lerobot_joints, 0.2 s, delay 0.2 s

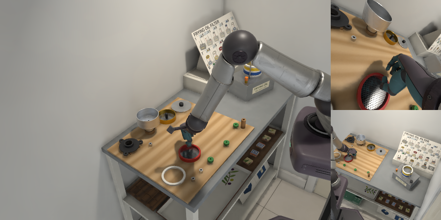R joints -19 59 -11 99 102 -25 -41, 571 -2 902, 0 0 -100, 63 -77 0, 10, tips 18 29 107, 18 65 108, 6 44 74, -10 40 66, -22 39 59. Torso joints 835. Base. Camera 198 854 1769, 39 -71 -59, -90 -42 -8
{"j1.pos": -18.8, "j2.pos": 59.3, "j3.pos": -10.8, "j4.pos": 99.0, "j5.pos": 101.6, "j6.pos": -24.6, "j7.pos": -41.2, "grip.pos": 10, "thumb_x.pos": 17.6, "thumb_y.pos": 29.4, "thumb_z.pos": 106.5, "index_x.pos": 17.7, "index_y.pos": 64.8, "index_z.pos": 107.8, "middle_x.pos": 6.4, "middle_y.pos": 43.6, "middle_z.pos": 74.4, "ring_x.pos": -9.9, "ring_y.pos": 39.9, "ring_z.pos": 66.1, "little_x.pos": -21.5, "little_y.pos": 38.7, "little_z.pos": 59.4, "t1.pos": 834.9, "forward.pos": 0.0, "left.pos": 0.0, "turn_left.pos": 0.0}

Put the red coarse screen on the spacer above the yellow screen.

{"j1.pos": -20.4, "j2.pos": 62.9, "j3.pos": -12.7, "j4.pos": 97.5, "j5.pos": 100.0, "j6.pos": -22.8, "j7.pos": -37.4, "grip.pos": 10, "thumb_x.pos": 17.7, "thumb_y.pos": 29.8, "thumb_z.pos": 106.4, "index_x.pos": 17.7, "index_y.pos": 64.3, "index_z.pos": 107.6, "middle_x.pos": 6.4, "middle_y.pos": 43.6, "middle_z.pos": 74.5, "ring_x.pos": -9.9, "ring_y.pos": 39.8, "ring_z.pos": 66.0, "little_x.pos": -21.3, "little_y.pos": 38.7, "little_z.pos": 59.4, "t1.pos": 834.8, "forward.pos": 0.0, "left.pos": 0.1, "turn_left.pos": 0.0}
